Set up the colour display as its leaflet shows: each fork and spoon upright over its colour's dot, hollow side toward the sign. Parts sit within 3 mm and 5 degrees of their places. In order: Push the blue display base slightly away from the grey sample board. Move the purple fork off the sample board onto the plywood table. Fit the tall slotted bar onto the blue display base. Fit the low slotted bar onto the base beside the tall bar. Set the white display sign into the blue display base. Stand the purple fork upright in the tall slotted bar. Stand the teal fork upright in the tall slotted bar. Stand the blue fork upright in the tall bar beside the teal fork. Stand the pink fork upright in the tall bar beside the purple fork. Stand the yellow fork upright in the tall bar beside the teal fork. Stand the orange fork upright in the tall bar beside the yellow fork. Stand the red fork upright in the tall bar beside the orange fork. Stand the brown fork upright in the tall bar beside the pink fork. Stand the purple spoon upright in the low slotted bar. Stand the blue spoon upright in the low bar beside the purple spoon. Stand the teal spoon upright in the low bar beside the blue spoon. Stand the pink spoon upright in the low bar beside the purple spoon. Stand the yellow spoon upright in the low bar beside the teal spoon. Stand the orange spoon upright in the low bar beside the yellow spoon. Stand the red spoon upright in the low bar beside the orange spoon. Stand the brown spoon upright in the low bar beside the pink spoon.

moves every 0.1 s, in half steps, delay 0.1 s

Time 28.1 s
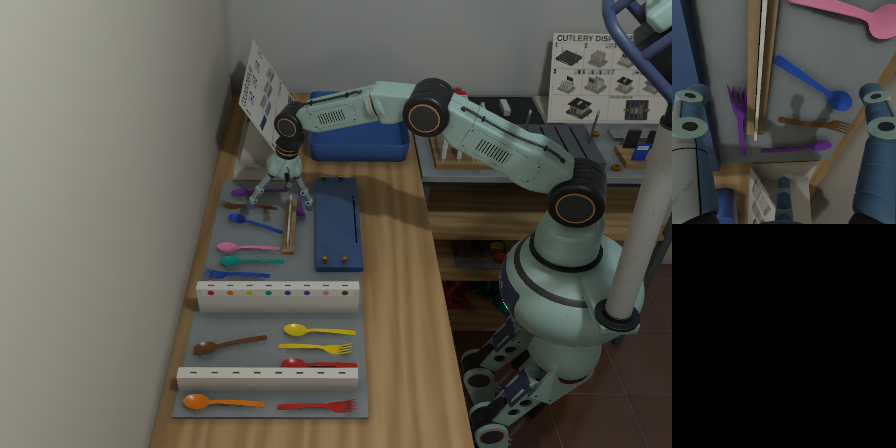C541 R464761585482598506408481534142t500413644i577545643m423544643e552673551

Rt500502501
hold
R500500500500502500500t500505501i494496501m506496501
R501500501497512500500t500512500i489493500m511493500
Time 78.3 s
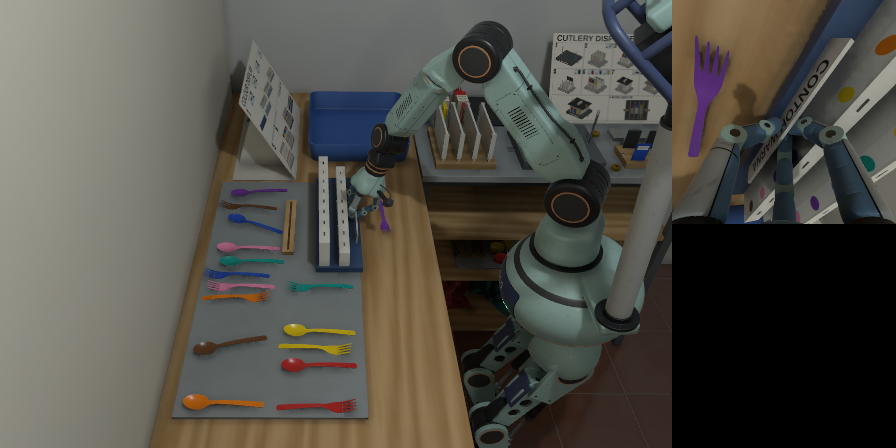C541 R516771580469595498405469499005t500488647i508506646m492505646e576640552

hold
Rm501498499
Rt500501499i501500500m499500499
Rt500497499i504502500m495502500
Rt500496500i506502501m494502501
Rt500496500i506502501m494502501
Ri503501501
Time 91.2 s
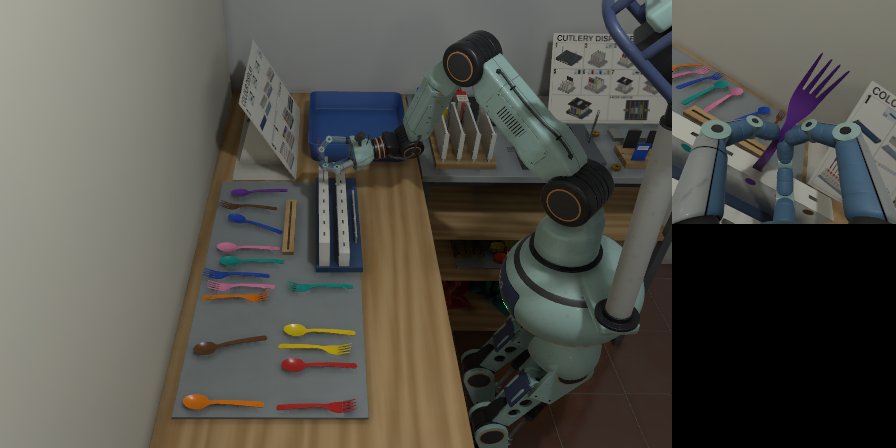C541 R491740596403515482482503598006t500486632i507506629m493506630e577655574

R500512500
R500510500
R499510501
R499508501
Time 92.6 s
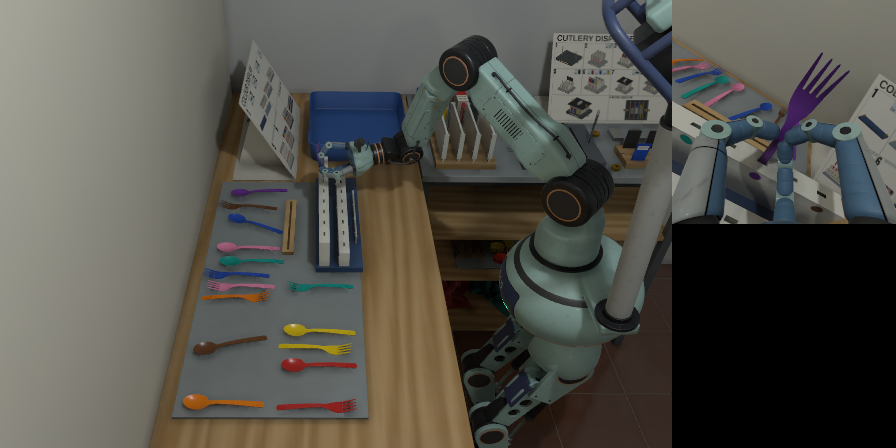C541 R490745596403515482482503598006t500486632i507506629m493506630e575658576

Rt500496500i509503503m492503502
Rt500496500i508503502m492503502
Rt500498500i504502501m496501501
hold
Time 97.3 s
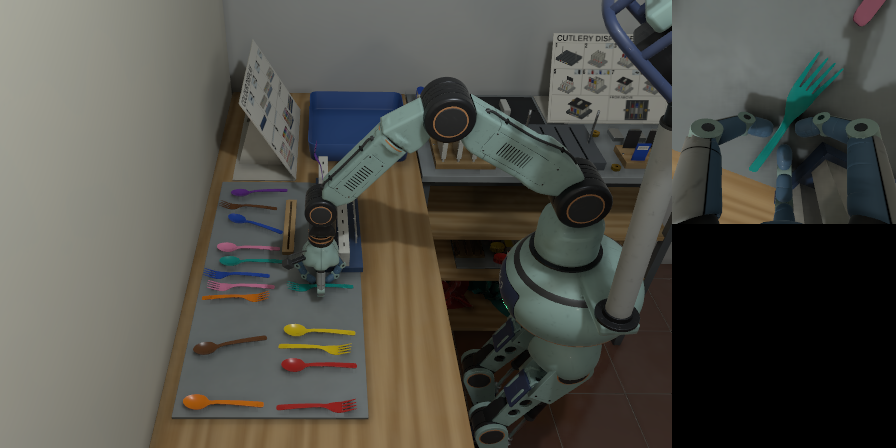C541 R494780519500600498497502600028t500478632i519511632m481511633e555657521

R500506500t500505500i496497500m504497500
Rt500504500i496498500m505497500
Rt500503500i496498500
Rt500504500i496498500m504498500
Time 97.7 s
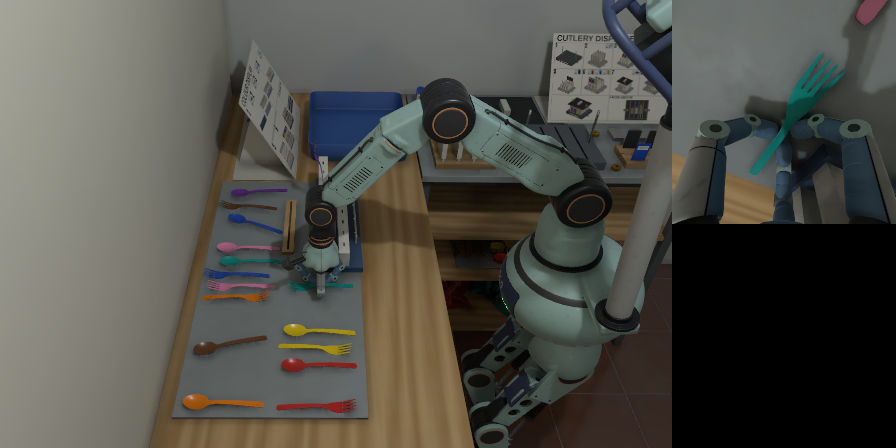C541 R494781519500600498497502600017t500484632i515508632m486508632e555657521

Rt500499500i496498500m504498500
Rt500498500i496497500m504497500
Rt500502498i498498498m502498498
Rt500505498i497498497m503497497
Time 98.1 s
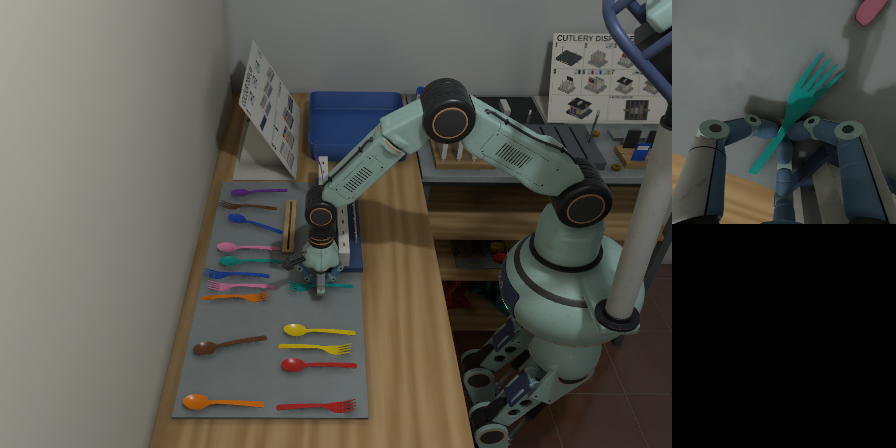C541 R494781519500600498497502600011t500483633i510506633m490506633e555657521

Rt500507496i495497495m505497495
Rt500506497
Rt500506497
R500496500
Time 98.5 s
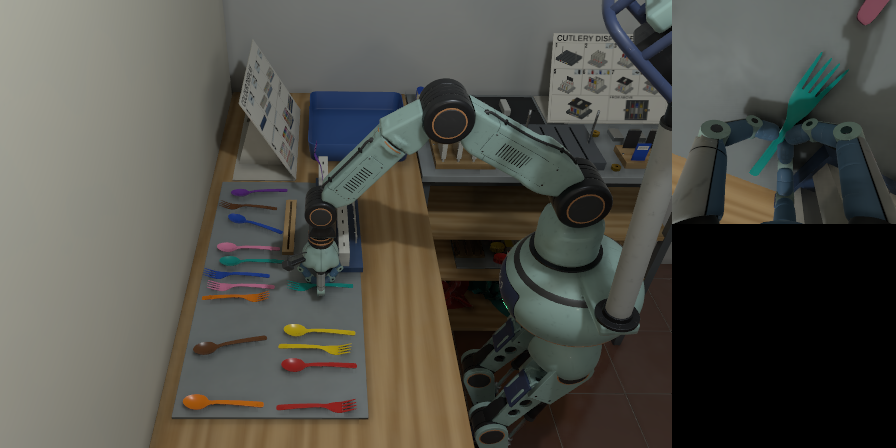C541 R494781519500600498497502600006t500486632i507506630m493506630e555657521

R500492500m503496498
R500486500
R501480501
R500476500
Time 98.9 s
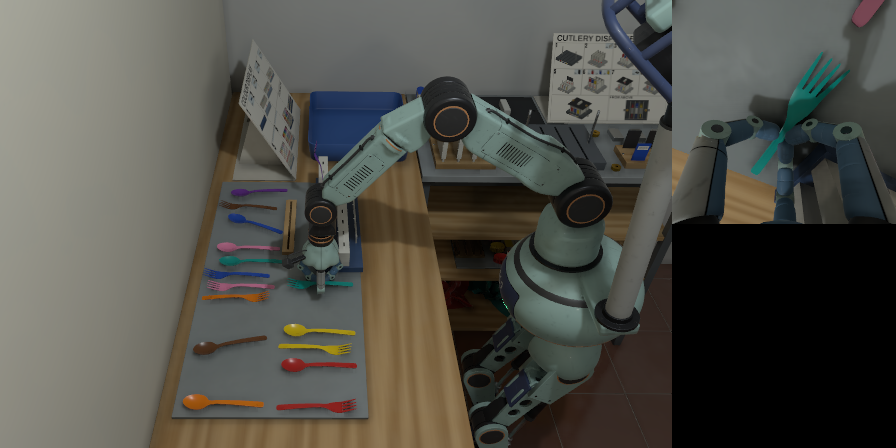C541 R494779519500600498497502600006t500486632i507506630m493506630e556656521

R500476500
R500484500
Rt500503499i497498499m503498498
hold
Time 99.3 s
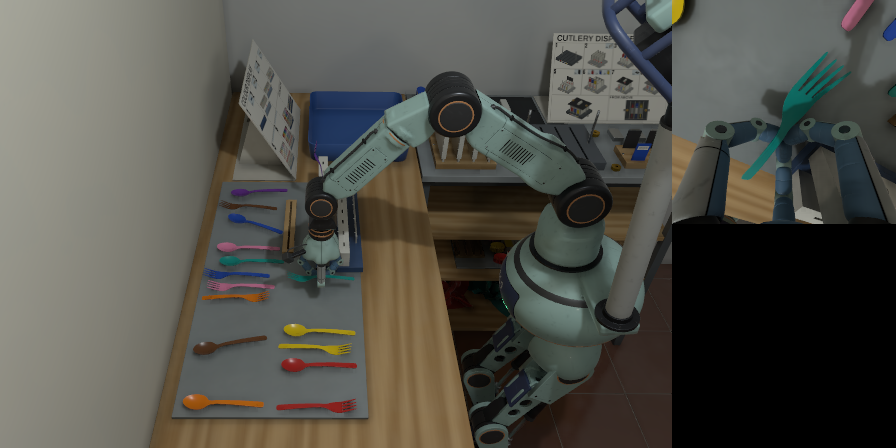C541 R494775519500600498497502600000t500490630i507504629m494503629e557654521

Rt500498502i502502503m498501502
Rt500500501i500500501m501500501
Rt500498502i502502503m498502502
Rt500501500i499500500m502499500
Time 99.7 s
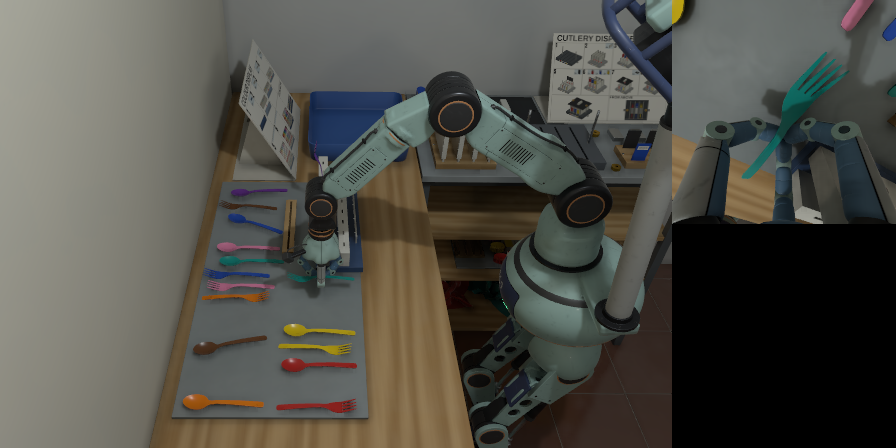C541 R494775519500600498497502600002t500490631i507504630m493504631e558654521

Rt500501502i501501502m499501502
Rt500501500i499499500m501499500
R500490500t500500501i501500501m499501501
R501476499
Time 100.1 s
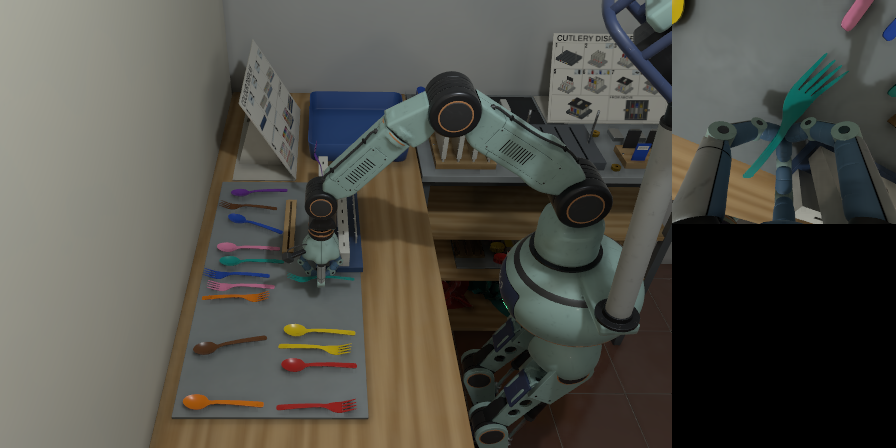C541 R494775519500600498497502600002t500491632i508504632m493504632e558654521

R507472487499502499500
R513478471496506496500
R520492455494510495500
R525508444493512493500
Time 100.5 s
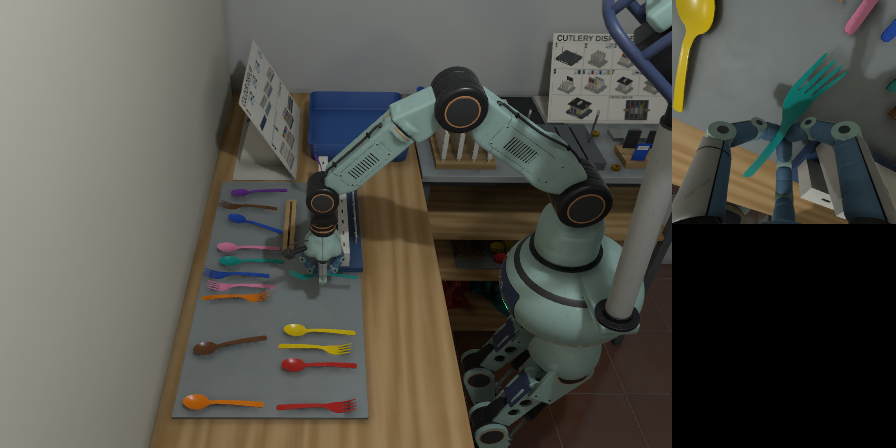C541 R495770516501600497499503600003t500490633i508504632m492505632e560651520

R521518454494510495500
R510522474
R494526500501496501500
R478530523506488505500
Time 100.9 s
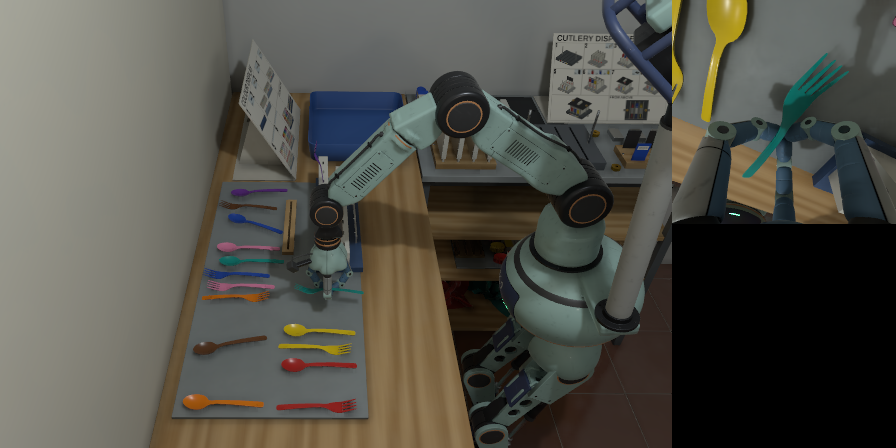C541 R499774507504600493505507600003t500490633i508504632m492505632e560651517

R474526531507490507500
R480518525506496505500
R488510516
R495504506
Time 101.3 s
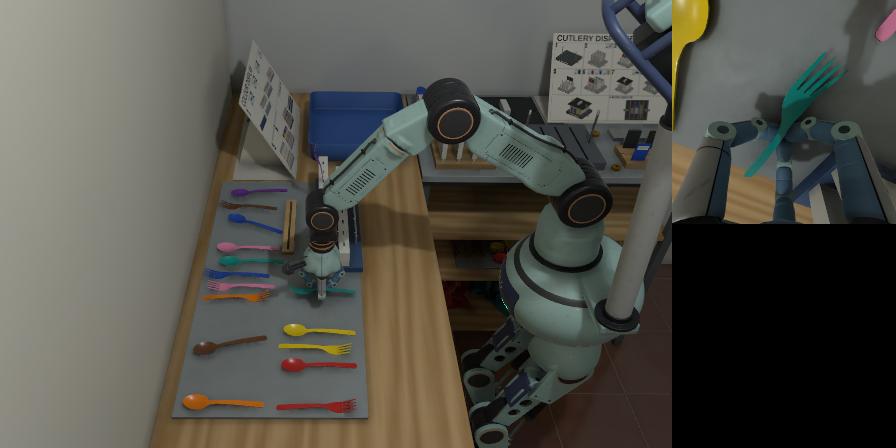C541 R495778512501600497500503600003t500490633i508504632m492505632e556655518

R497500500501500501500
hold
hold
hold
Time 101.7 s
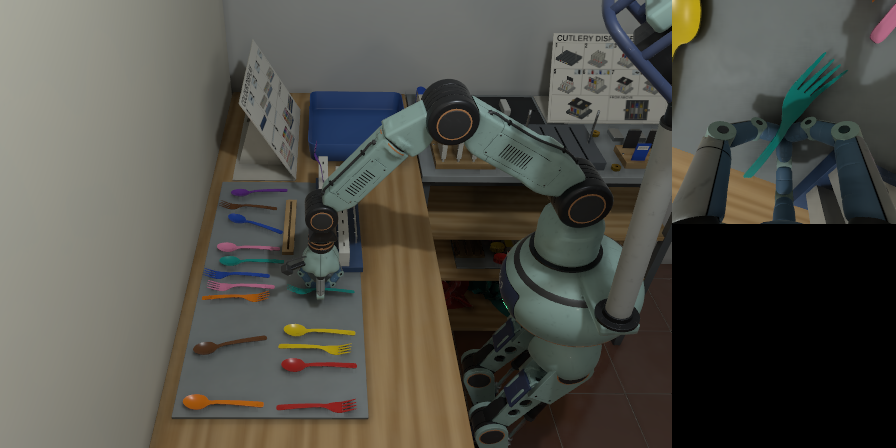C541 R494779513500600498500502600003t500490633i508504632m492505632e556656518

hold
R501504501
R501508501
R500510500
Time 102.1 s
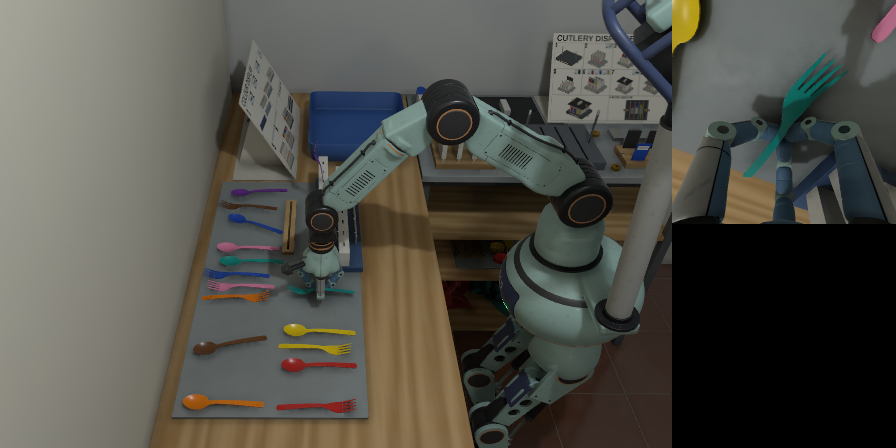C541 R494779513500600498500502600003t500490633i508504632m492505632e556656518

R500508500
hold
Rt500494500i505503500m494503500
Rt500488500i511507500m489506500
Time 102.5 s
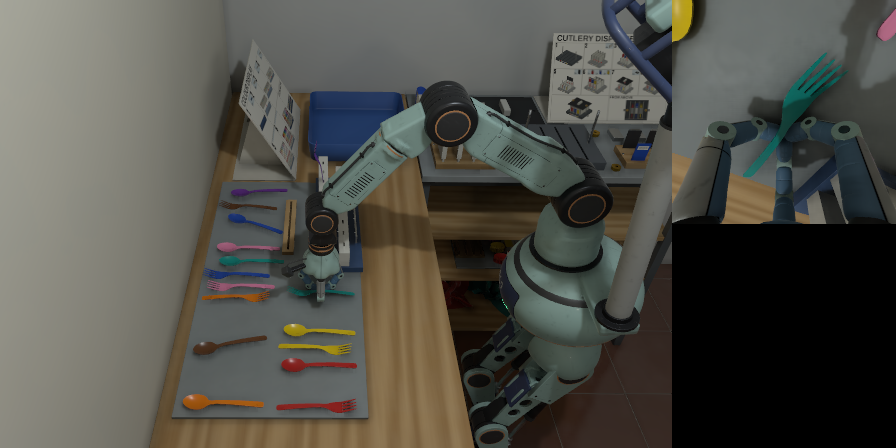C541 R494781513500600498500502600003t500490633i508504632m492505632e555657518

hold
hold
hold
hold
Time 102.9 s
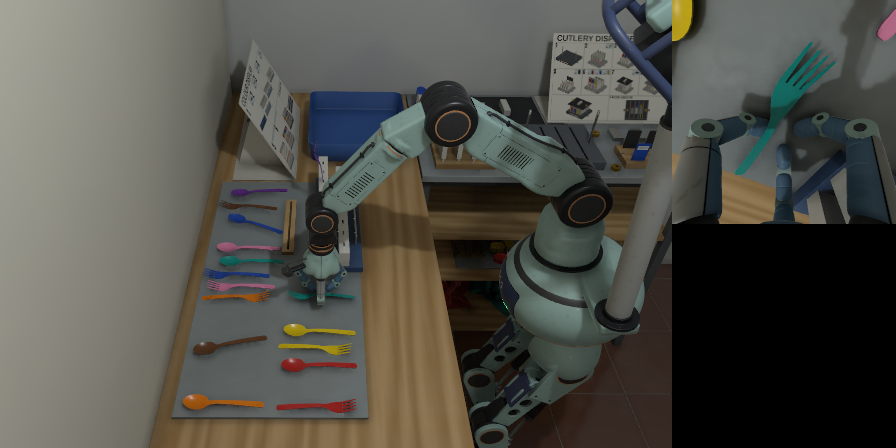C541 R494781513500600498500502600026t500479633i518511632m482510632e555657518

hold
hold
hold
Rt500494500i504503500m495503500
Rt500488504i515508509m485509509
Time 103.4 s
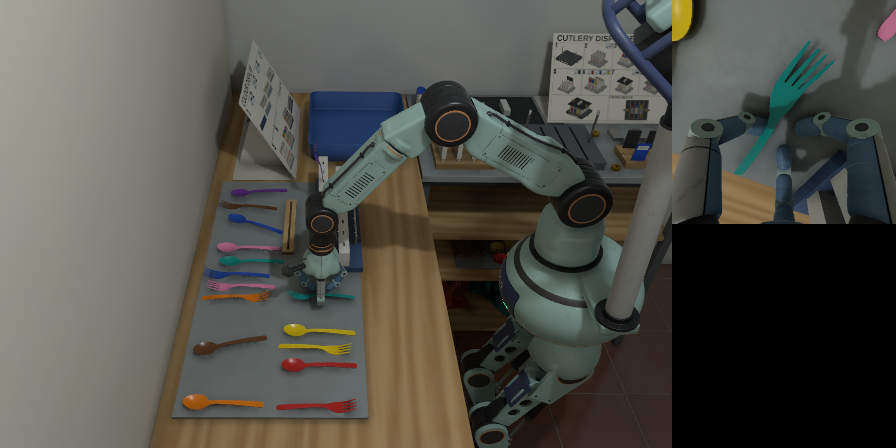C541 R494781513500600498500502600028t500478633i519511632m481511632e555657518

Rt500481512i522512514m478513514
Rt500479513i519511513m480512513
Ri519511510m479512510
Rt500488504i518510506m479512507
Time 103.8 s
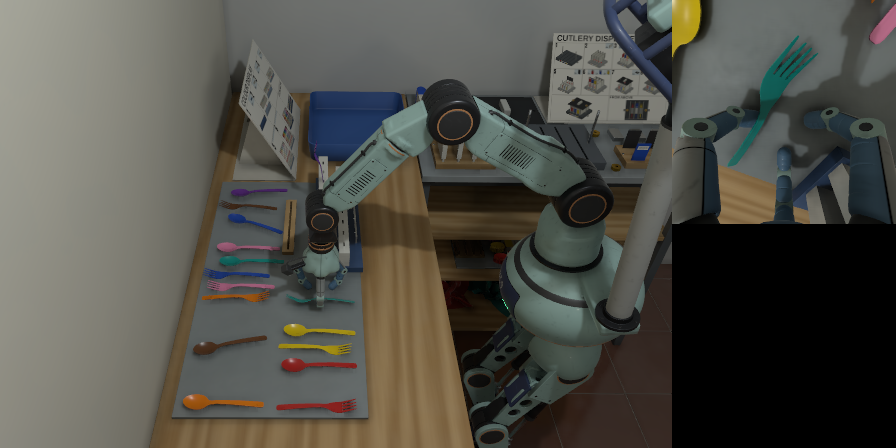C541 R494779513499600499500501600055t500462642i531518642m471517641e556656518

Rt500488502i518510504m479512505
Rt500492500i518510503m479512504
Rt500485500i510505502m486508503
Rt500496500i498498500m498501501
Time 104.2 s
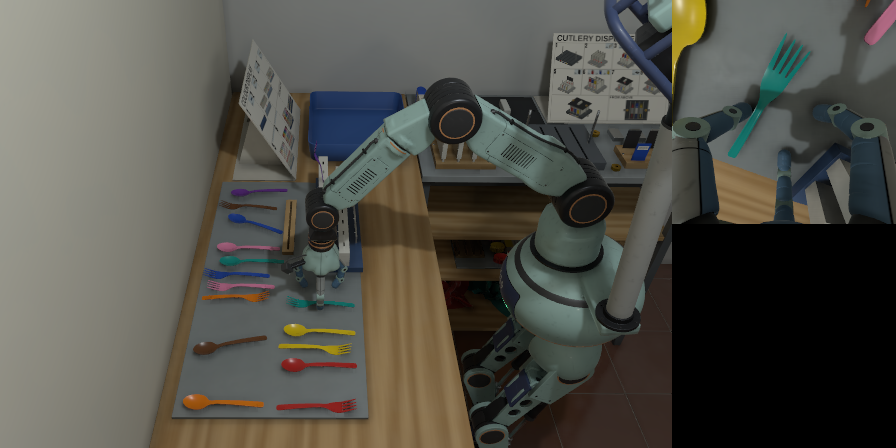C541 R494777513499600499500501600076t500450646i540524647m464521646e556655518

Rt500503501i502501500m492504501
Ri502501500m492504501
Rt500506500m491505502
R504522501t500505500m490505502
